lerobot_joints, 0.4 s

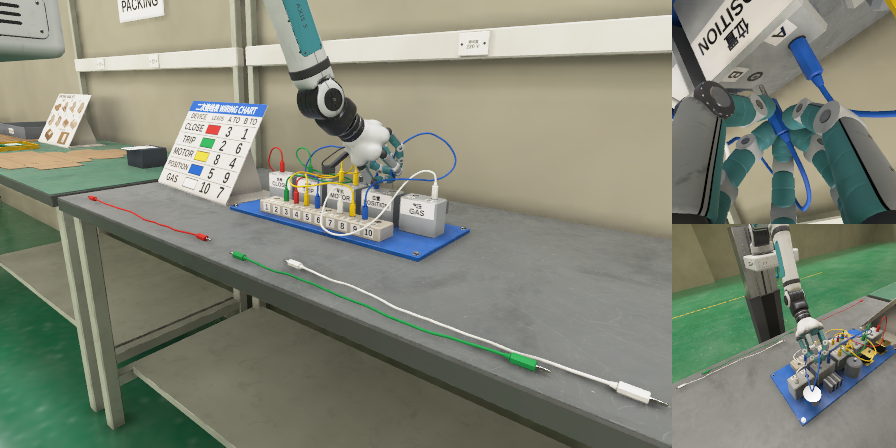R joints 16 64 92 -2 -29 -2, 776 -200 141, 78 -21 -59, 58 -10 81, 12, tips 0 -25 145, 11 -4 146, 6 7 145, -6 7 145, -10 -4 147. Torso joints 851. Camera -80 -672 302, 77 57 -29, 59 -80 2
{"j1.pos": 16.0, "j2.pos": 63.7, "j3.pos": 91.6, "j4.pos": -2.3, "j5.pos": -29.5, "j6.pos": -1.6, "grip.pos": 8, "thumb_x.pos": 0.0, "thumb_y.pos": -24.8, "thumb_z.pos": 145.3, "index_x.pos": 11.2, "index_y.pos": -4.3, "index_z.pos": 145.8, "middle_x.pos": 5.7, "middle_y.pos": 6.9, "middle_z.pos": 145.3, "ring_x.pos": -5.7, "ring_y.pos": 6.6, "ring_z.pos": 144.6, "little_x.pos": -10.1, "little_y.pos": -4.2, "little_z.pos": 147.2, "t1.pos": 851.5}

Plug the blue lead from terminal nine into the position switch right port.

{"j1.pos": 16.1, "j2.pos": 64.4, "j3.pos": 91.4, "j4.pos": -2.2, "j5.pos": -30.5, "j6.pos": -1.7, "grip.pos": 10, "thumb_x.pos": 0.0, "thumb_y.pos": -3.3, "thumb_z.pos": 132.6, "index_x.pos": -21.5, "index_y.pos": 7.4, "index_z.pos": 118.3, "middle_x.pos": -14.0, "middle_y.pos": -19.0, "middle_z.pos": 119.2, "ring_x.pos": 12.6, "ring_y.pos": -17.6, "ring_z.pos": 119.1, "little_x.pos": 24.5, "little_y.pos": 8.0, "little_z.pos": 117.2, "t1.pos": 851.4}
